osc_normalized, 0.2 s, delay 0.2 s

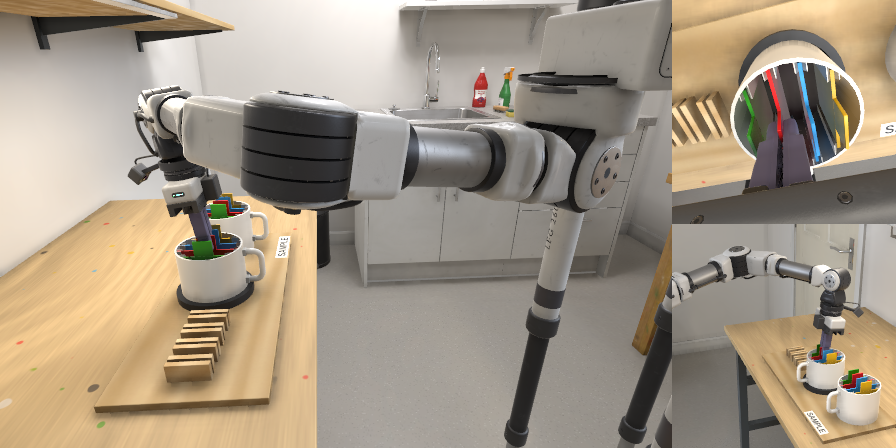R 748 -145 119, -13 0 -99, 2 -100 0, 2. Base. Camera 544 486 412, -3 -92 -39, -100 4 -2

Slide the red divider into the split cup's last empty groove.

[0.000, 0.000, 0.000, 0.000, 0.000, 0.000, 0.78, 0.000, 0.000, 0.000]
